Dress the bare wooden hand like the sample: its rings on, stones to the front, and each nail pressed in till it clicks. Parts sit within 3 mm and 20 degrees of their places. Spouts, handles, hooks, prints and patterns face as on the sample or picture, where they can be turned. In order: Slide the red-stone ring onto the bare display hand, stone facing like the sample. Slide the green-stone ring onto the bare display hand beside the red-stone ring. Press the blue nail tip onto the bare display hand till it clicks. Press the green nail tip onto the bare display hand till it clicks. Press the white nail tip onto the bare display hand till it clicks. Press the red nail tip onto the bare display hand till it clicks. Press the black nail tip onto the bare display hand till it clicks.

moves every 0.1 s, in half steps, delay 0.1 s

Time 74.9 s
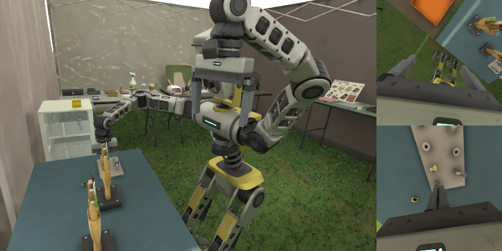C519 R410633485500600500590500544003e439565551 L519533367499600500423500563110e577512392

R510402476e499460484
R516402465e499456472
R519406456e499456463
R520412449
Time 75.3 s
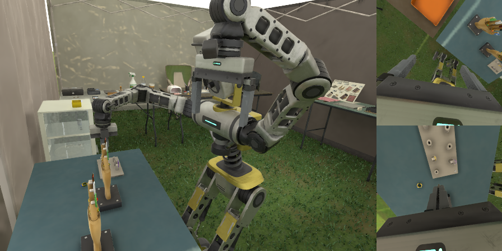C519 R412611479500600500590500544003e439556545 L519533367499600500422500563110e577512392

R521414446
R524418440
R527424435
R527428431
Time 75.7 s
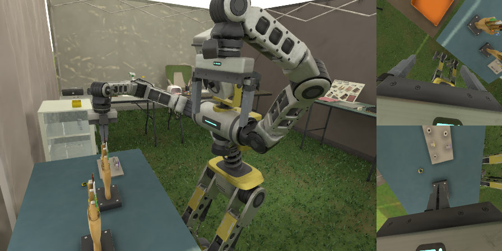C519 R417592466500600500590500544003e439548532 L519533367499600500423500563110e577512392

R527436431
R527448435
R520478454
R510506476
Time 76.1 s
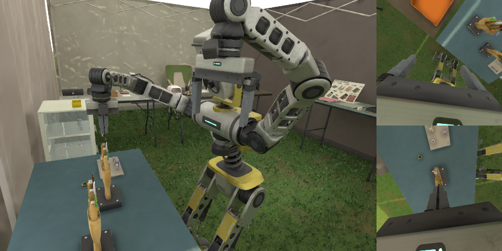C519 R424579452500600500590500544003e442542519 L519533367499600500423500563110e577512392

R502518492
R499516497
R500508500
hold
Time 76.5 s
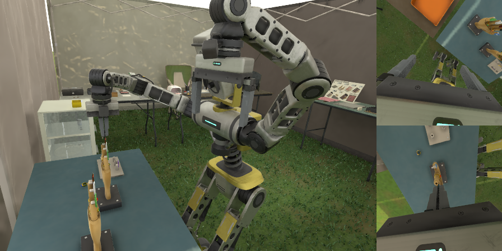C519 R424582450500600500590500544003e442544518 L519533367499600500423500563110e577512392

hold
R499512502
R499524502
R500526500
